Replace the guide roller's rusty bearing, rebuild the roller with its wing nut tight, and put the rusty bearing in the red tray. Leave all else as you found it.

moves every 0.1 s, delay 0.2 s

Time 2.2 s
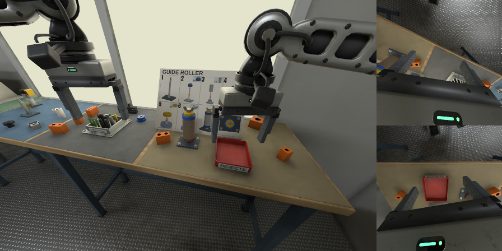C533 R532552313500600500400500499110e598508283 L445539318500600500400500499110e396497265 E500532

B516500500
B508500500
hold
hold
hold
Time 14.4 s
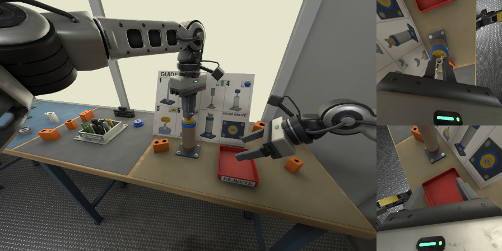C533 R540568322438571535549500587080e627529254 L500550343500600500439500421017e448502295 E500532

L500500501501445500500e504491495
L500500501501448500500
L500498501501467500500
R500500500 L500497500
hold
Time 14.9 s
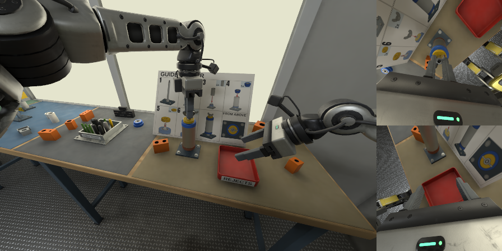C533 R540568322438571535549500587080e627529254 L500550343500600500534500406016e449498293 E500532

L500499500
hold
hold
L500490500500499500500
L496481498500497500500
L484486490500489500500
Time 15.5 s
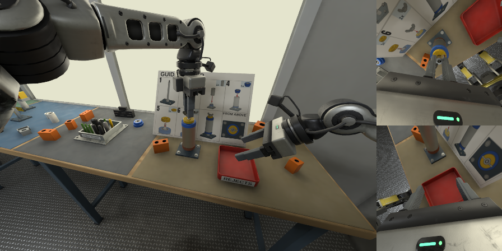C533 R540568322438571535549500587080e627529254 L500550343500600500543500410016e449498292 E500532

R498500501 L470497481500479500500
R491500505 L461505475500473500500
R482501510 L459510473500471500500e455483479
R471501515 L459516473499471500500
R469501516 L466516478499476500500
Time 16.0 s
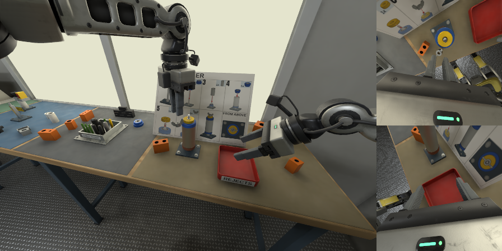C533 R539568323438571535549500587080e626529256 L489545336500600501567501425009e436491287 E500532

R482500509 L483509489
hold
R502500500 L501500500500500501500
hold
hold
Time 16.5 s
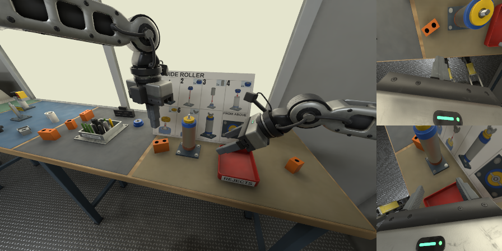C533 R528568329439571535549500587080e620526267 L476551327500600500587500451000e422487280 E500532

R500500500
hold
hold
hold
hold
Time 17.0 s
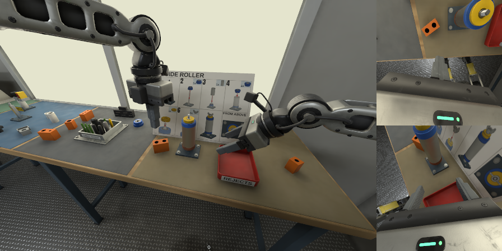C533 R528568329438571535549500587080e620526267 L476551327500600500587501451000e422487280 E500532

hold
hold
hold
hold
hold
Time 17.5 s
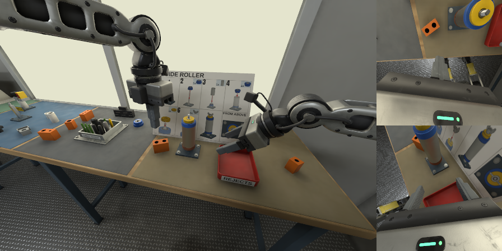C533 R528568329438571535549500587080e620526267 L476551327500600500587500451000e423487280 E500532

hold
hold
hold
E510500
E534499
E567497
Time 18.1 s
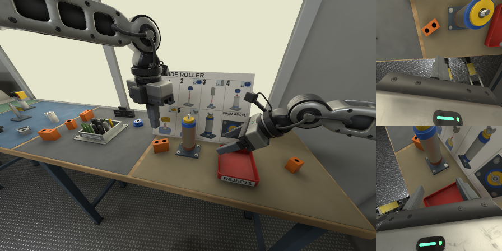C533 R528568329438571535549500587080e620526267 L476551327500600500587500451000e423487280 E500532

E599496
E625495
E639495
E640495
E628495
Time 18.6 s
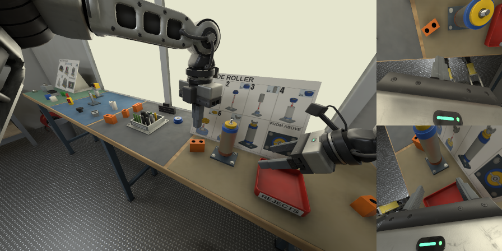C532 R564568312456571555578500563080e627526220 L515551329500600500563500422000e448487305 E522531

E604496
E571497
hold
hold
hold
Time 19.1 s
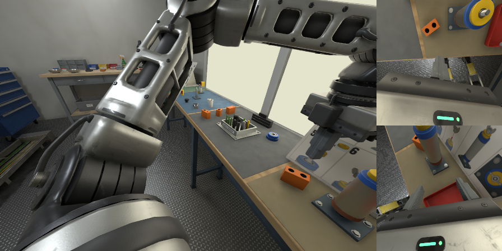C531 R603569256498571571600500503080e598527146 L574552300500600500504500400000e506488321 E559530

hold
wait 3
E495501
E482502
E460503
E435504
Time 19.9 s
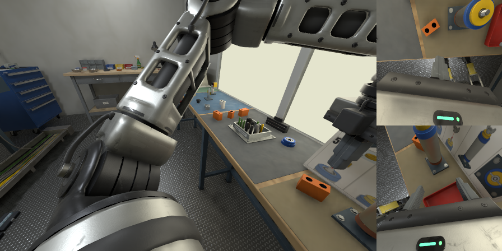C531 R604569251502571571600500498080e594527141 L578552296500600500498500400000e511488321 E562530

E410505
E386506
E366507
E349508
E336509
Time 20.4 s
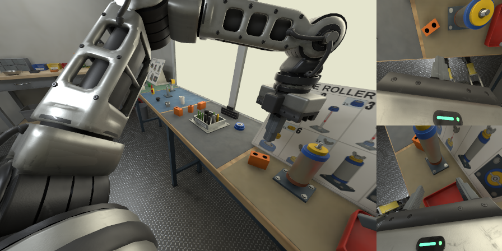C532 R588568286476571567594500534080e618526179 L548551319500600500534500406000e476487318 E541531

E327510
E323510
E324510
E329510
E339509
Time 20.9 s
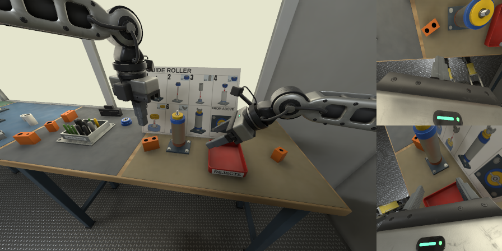C535 R509567332433571524533500594080e611525288 L458550321500600500595500467000e414486265 E490534

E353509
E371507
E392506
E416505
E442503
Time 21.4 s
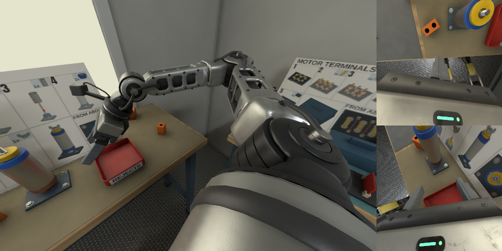C538 R426566302439571464450500586080e526524350 L401549256500600500586500551000e416485186 E440537

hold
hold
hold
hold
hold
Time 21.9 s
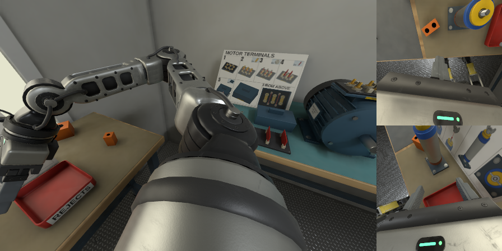C539 R407565275453571447425500566080e486523352 L397548223500600500566500575000e433485161 E422538

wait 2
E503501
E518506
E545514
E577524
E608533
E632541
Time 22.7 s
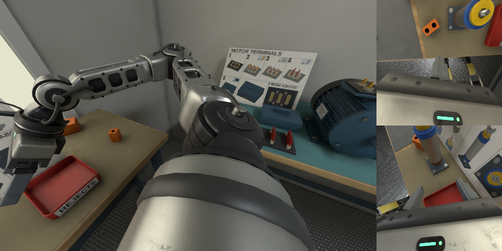C540 R410565281449571450430500571080e495523353 L397548230500600500571500571000e429484166 E426539

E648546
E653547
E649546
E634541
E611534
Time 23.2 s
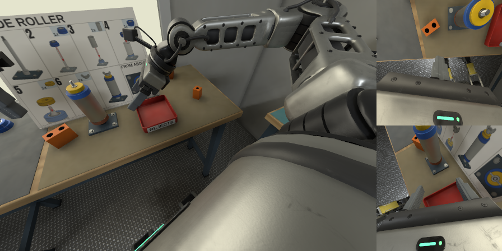C552 R466560329429571494491500600080e577518331 L423543299500600500600500509000e406479229 E466552

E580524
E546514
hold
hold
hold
